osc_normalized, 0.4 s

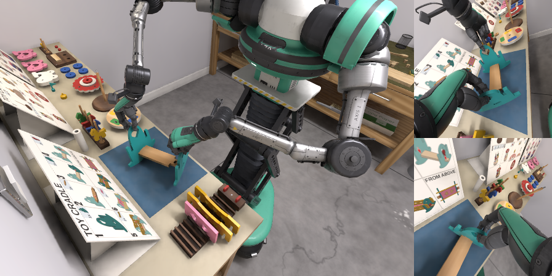R 452 -261 150, -5 29 -96, 31 -91 -29, 5, tips 15 36 124, 24 56 126, 6 56 126, -10 43 56, -22 42 51. L 388 -62 143, 2 -9 -100, -59 80 -8, 4, tips 15 -36 125, 24 -55 126, 7 -57 125, -10 -43 56, -22 -42 50. Base. Camera 721 341 747, -52 -46 -72, -71 71 6

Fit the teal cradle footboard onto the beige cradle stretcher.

[0.000, 0.000, 0.000, 0.000, 0.000, 0.000, 1.00, 0.000, 0.000, 0.000, 0.000, 0.000, 0.000, 0.000, 0.000, 0.000, 0.000, 0.000, 0.000, 0.000, 0.000, 0.000, 0.023, -0.079, -0.003, 0.127, 0.032, -0.227, 1.00, 0.000, 0.000, 0.000, 0.000, 0.000, 0.000, 0.000, 0.000, 0.000, 0.000, 0.000, 0.000, 0.000, 0.000, 0.000, 0.000, 0.000, 0.000]
